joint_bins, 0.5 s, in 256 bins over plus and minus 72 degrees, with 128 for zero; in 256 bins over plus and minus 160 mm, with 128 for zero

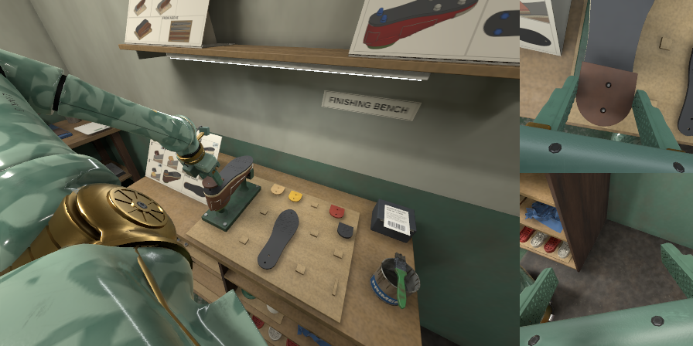R joints -45 49 28 106 125 -52 98, 310 -425 66, 60 53 -61, 77 -60 24, 110. L joints 41 125 -66 127 94 -43 -129, 286 546 222, 34 14 -93, 38 -93 0, 58. Torso joints 364. Base. Head 52 37. Camera 110 68 614, 49 62 -61, 78 -62 0

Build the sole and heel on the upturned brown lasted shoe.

128 128 128 128 128 128 128 255 127 125 126 127 122 130 131 104 128 128 128 128 128 128
